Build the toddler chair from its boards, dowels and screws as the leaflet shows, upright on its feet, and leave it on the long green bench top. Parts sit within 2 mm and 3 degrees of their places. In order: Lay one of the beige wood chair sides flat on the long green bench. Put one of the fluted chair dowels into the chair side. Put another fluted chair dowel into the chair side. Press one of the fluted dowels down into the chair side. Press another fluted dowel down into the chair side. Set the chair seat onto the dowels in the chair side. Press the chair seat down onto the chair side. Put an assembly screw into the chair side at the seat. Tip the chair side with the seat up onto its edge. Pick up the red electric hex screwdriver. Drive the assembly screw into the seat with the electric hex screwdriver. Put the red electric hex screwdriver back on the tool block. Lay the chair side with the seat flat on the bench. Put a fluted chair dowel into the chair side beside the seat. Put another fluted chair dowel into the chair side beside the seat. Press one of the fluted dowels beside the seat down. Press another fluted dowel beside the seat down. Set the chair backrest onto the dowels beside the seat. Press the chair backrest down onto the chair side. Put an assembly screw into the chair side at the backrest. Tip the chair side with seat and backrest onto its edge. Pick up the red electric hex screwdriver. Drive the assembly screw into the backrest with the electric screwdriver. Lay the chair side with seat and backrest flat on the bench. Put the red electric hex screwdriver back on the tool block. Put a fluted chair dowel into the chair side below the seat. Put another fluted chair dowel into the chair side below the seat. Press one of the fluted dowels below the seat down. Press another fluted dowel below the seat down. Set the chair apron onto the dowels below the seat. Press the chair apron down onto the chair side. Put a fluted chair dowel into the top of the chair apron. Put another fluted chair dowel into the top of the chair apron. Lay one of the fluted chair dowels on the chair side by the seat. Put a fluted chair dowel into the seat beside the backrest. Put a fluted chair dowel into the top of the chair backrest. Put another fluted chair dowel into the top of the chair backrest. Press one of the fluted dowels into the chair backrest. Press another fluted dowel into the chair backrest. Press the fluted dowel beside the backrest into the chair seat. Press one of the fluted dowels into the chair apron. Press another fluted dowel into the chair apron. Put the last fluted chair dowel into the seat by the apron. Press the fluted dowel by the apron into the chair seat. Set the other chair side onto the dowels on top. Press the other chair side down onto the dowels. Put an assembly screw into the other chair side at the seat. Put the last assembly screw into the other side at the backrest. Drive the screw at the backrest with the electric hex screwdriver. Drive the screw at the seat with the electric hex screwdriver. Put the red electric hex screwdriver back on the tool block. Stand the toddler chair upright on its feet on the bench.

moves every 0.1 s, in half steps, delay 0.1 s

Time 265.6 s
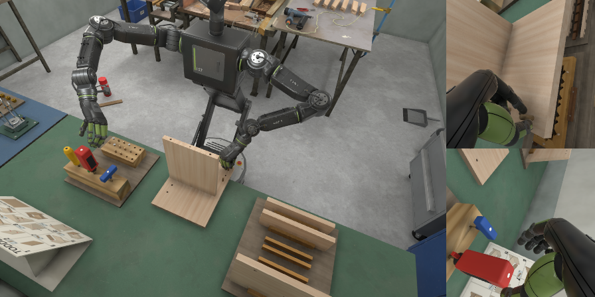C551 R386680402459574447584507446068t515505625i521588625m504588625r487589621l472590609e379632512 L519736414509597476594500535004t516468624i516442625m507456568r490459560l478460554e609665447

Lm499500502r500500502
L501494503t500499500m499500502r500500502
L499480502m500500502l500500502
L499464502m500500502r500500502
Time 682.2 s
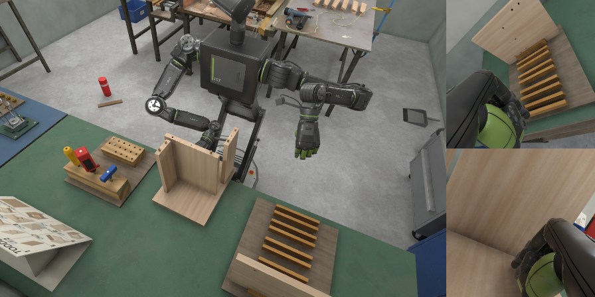C551 R480739409474577442450438439000t521544581i518546624m506544574r490540567l478539560e433700471 L577675386510599499517499599000t521456581i518453624m506457574r491460566l478461560e641652442

Ri499501500
hold
hold
hold
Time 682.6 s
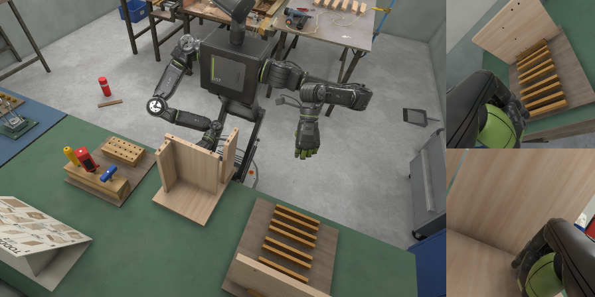C551 R481739409474577442450438439000t521544580i518546624m506544574r490540567l478539560e434702472 L577675386510599499517499599000t521456581i518453624m506457574r491460566l478461560e641652442

R491490501i500502501
R481484499
R472488495
R465496495
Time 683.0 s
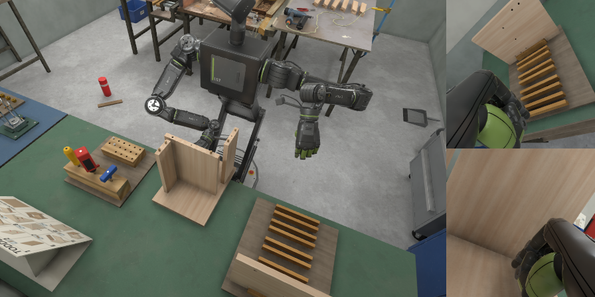C551 R478737409474577442450438439000t521544581i518547624m506544574r490540567l478539560e432701472 L577675386510599499517499599000t521456581i518453624m506457574r491460566l478461560e641652442

R459498494
R464498494
R477498497
hold
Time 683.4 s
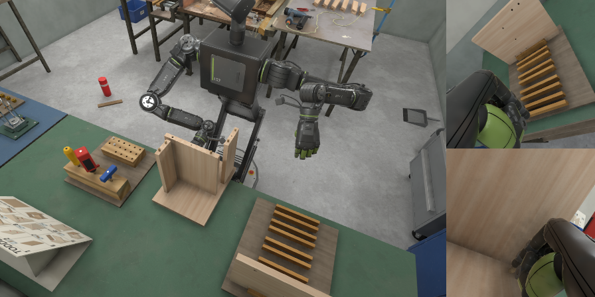C551 R471737407475577442450438439000t521544581i518548624m506544574r490540567l478539560e426698475 L577675386510599499517499599000t521456581i518453624m506457574r491460566l478461560e641652442

hold
hold
R499502502
R499508502
R499510502e503500497
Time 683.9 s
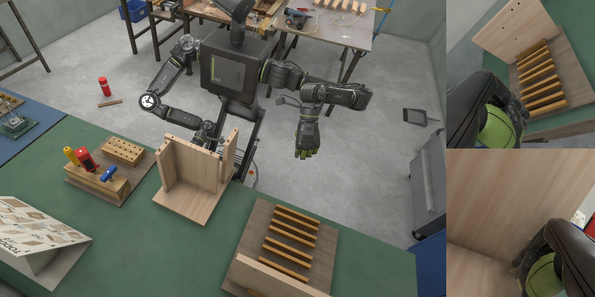C551 R470737407475577442450438439000t521544581i518548624m506544574r490540567l478539560e425698475 L577675386510599499517499599000t521456581i518453624m506457574r491460566l478461560e641652442

R499508502
R499504502
hold
R499502504500500500500
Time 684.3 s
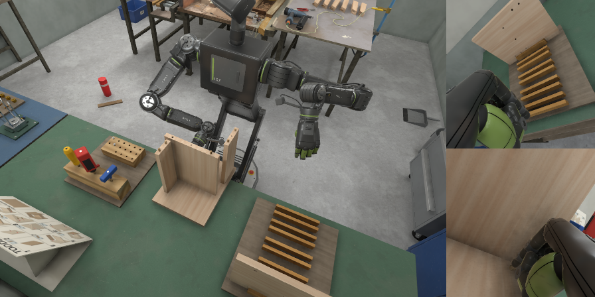C551 R470739407474577442450438439000t521544581i517548625m506544574r490540567l478539560e426698475 L577675386510599499517499599000t521456581i518453624m506457574r491460566l478461560e641652442

Ri499499500
hold
R497502501
R499502502i500498499
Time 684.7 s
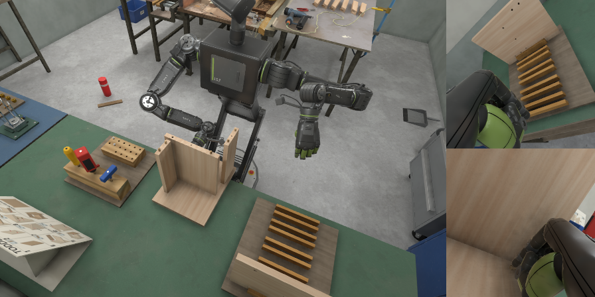C551 R470739407474577442450438440000t521544581i517549625m506544574r490540567l478539560e426698475 L577675386510599499517499599000t521456581i518453624m506457574r491460566l478461560e641652442

R506502502
R513502505i500499500
R519502507i499501500
R519500507i500499500
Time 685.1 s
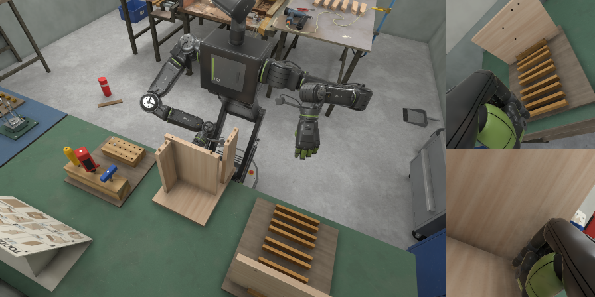C551 R472739407474577442450438440000t521544581i517550625m506544574r490540567l478539560e427699475 L577675386510599499517499599000t521456581i518453624m506457574r491460566l478461560e641652442

R517500507i500497499
R517498505
R517498505i500499500
R517498507
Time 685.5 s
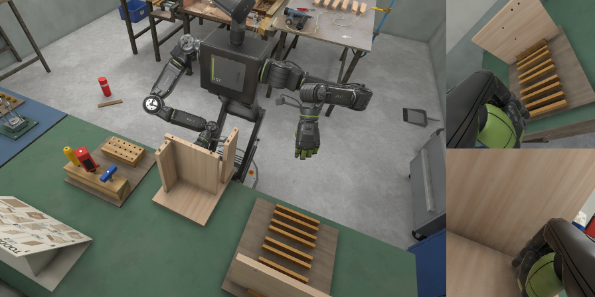C551 R476739408474577442450438439000t521544581i517548624m506544574r490540567l478539560e430701474 L577675386510599499517499599000t521456581i518453624m506457574r491460566l478461560e641652442

R517498507
R515498506
R509498504
hold
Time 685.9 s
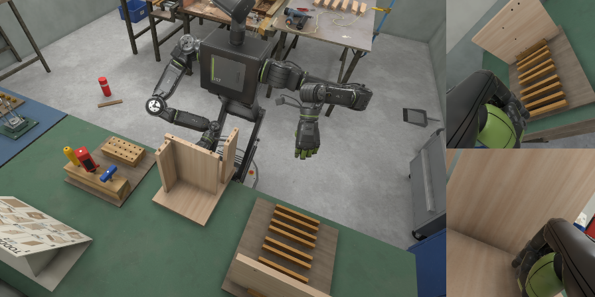C551 R480739409474577442450438439000t521544581i517547624m506544574r490540567l478539560e433702473 L577675386510599499517499599000t521456581i518453624m506457574r491460566l478461560e641652442

hold
R500490504e500506506
R504458517e498516516
R510424528e501524524
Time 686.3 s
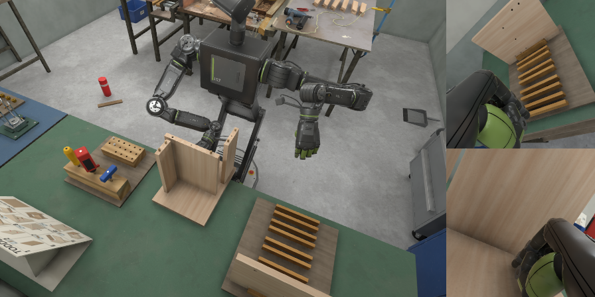C551 R480739409474577442450438439000t521544581i517547624m506544574r490540567l478539560e433703473 L577675386510599499517499599000t521456581i518453624m506457574r491460566l478461560e641652442

R513406533e509528525
R509408532497502501500e517528522
R503442520e514518512
Re507508503
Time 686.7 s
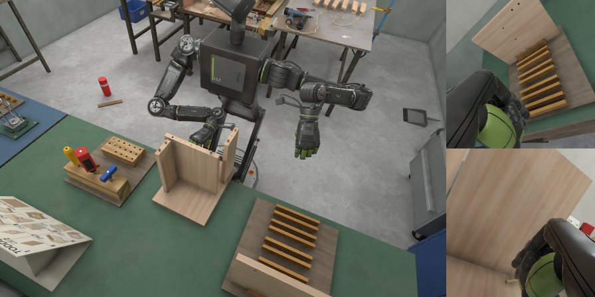C551 R483721415475577442450438439000t521544581i517547624m506544574r490540567l478539560e435708478 L577675386510599499517499599000t521456581i518453624m506457574r491460566l478461560e641652442

R499496502
hold
hold
Rt507507504i499512503m500500505r500500501
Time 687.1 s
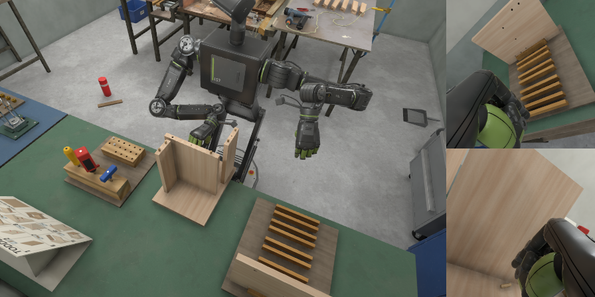C551 R483719416474577442450438440000t521544581i517547624m506544574r490540567l478539560e435709479 L577675386510599499517499599000t521456581i518453624m506457574r491460566l478461560e641652442

Rt521522508i498546503m499511532r500501518l500499506
Rt530535506i503576489m497554551r497523546l497507528
Rt528542496i506578472m498597527r494574546l487542543
Rt515540484i506550470m500594492r493599511l481576522
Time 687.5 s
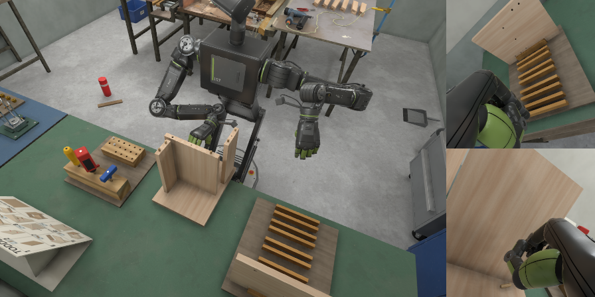C551 R483719416474577442450438440000t541564590i516593627m505558611r489542590l478538571e435709479 L577675386510599499517499599000t521456581i518453624m506457574r491460566l478461560e641652442

Rt504525485i508520483m501554476r496576483l485572496
Rt497511491m501511492r500525487l493535487
Rt498500501i504501499m500492507r500502498l498509493
Rt497492510i503492507m500449521r501477514l500494504
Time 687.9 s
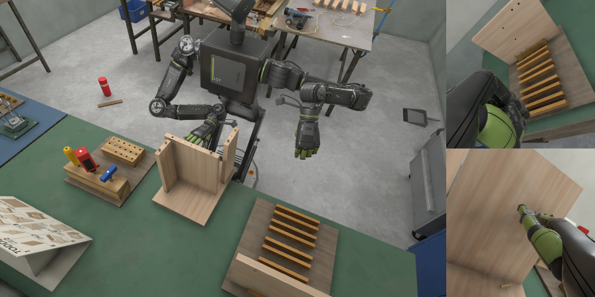C551 R483719416474577442450438440027t558602575i525639603m504650606r483639603l458616591e435709479 L577675386510599499517499599000t521456581i518453624m506457574r491460566l478461560e641652442

Rt491484516i502479515m500405497r504425509l507462514
Rt482480515i503481513m501409455r507404470l517427495
Rt479483511i501486507m502448442r506433444l518433462
Rt486490507r503477452l521468452
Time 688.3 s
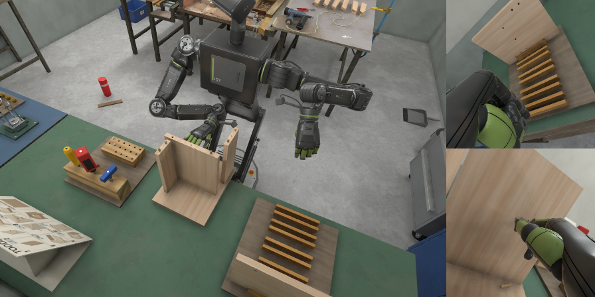C551 R483719416474577442450438440000t547588591i528617619m505552605r487560611l458569604e435709479 L577675386510599499517499599000t521456581i518453624m506457574r491460566l478461560e641652442

Rt494498500i500498500m500499489
Rt499499498i500499500m500500494r500500495l500500491
R499500504503498499500t500499498i501502499m500501495r500501495l500500497
R494502510515494495500e496508516
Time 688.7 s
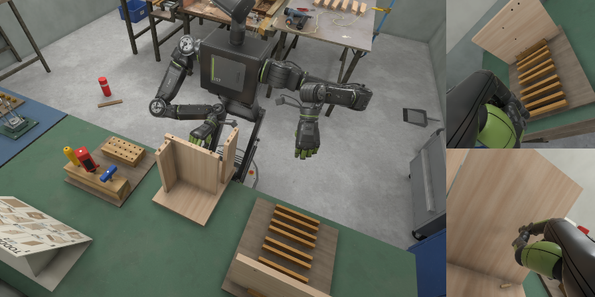C551 R483719416474577442450438440000t533580595i528607624m505540567r490537563l479537556e435709479 L577675386510599499517499599000t521456581i518453624m506457574r491460566l478461560e641652442

R491502518526492493500i501504498r500500498e495516528
R487504521532490491500r500500499e496520531
R488508519532488489500e497518529
R487510516532488491500e494508521
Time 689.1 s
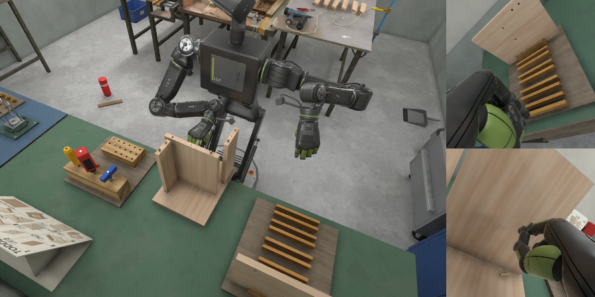C551 R482720419481587454451451428000t533578594i529607624m505540564r490538559l479537555e434712484 L577675386510599499517499599000t521456581i518453624m506457574r491460566l478461560e641652442

R487512512532490491500i500504498e489498511
R484518507532490491500
R481526503532488489500
R481544494532488489500e478490506
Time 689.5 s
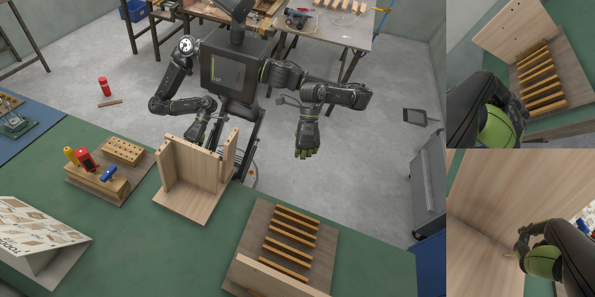C551 R480724423491596475455474414000t533578594i528606624m505540564r490538559l479537555e432713487 L577675386510599499517499599000t521456581i518453624m506457574r491460566l478461560e641652442

R481556488530490490500e477488504
R486538492519494495500
R493512497
hold
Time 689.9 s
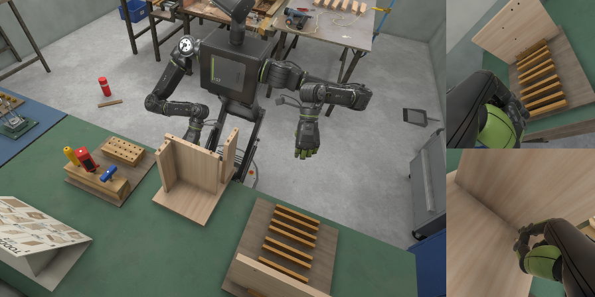C551 R477734422498600496461495408000t533578594i528606624m505540564r490538559l479537555e428711489 L577675386510599499517499599000t521456581i518453624m506457574r491460566l478461560e641652442

hold
R497506497
R495514491
R494518489
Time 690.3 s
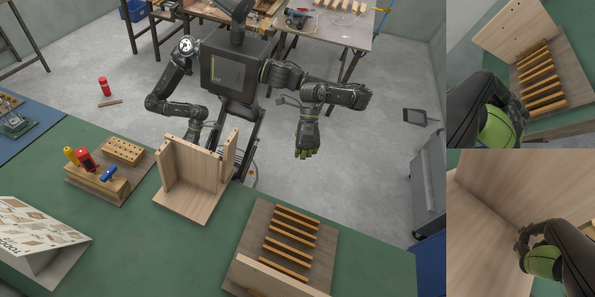C551 R476735421498600496461495408000t533578594i528606624m505540564r490538559l479537555e428711489 L577675386510599499517499599000t521456581i518453624m506457574r491460566l478461560e641652442

R494518489
R494518493
R493516497
R486510503
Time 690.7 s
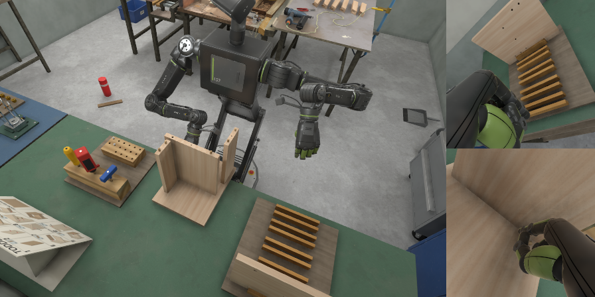C551 R475739418498600496461496408000t533578594i528606624m505540564r490538559l479537555e428711490 L577675386510599499517499599000t521456581i518453624m506457574r491460566l478461560e641652442

R482504508
R486500507
hold
hold
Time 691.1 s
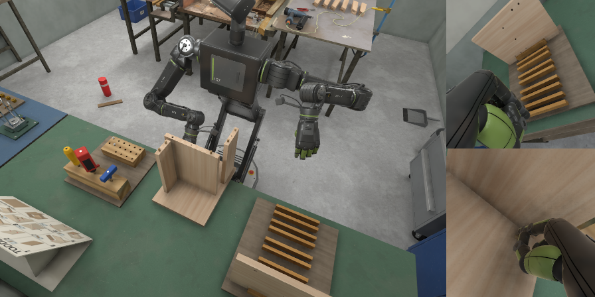C551 R472740419498600496461495408000t533578594i528606624m505540564r490538559l479537555e426711492 L577675386510599499517499599000t521456581i518453624m506457574r491460566l478461560e641652442

hold
R496498505
R494498509
R494500510
R496500509
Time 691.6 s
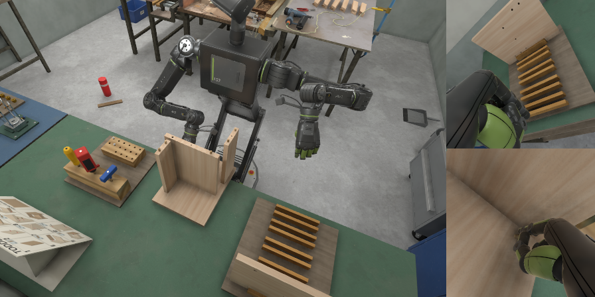C551 R472740420498600496461495408000t533578594i528606624m505540564r490538559l479537555e425711493 L577675386510599499517499599000t521456581i518453624m506457574r491460566l478461560e641652442

R498498510
R498498510
R499498508
hold
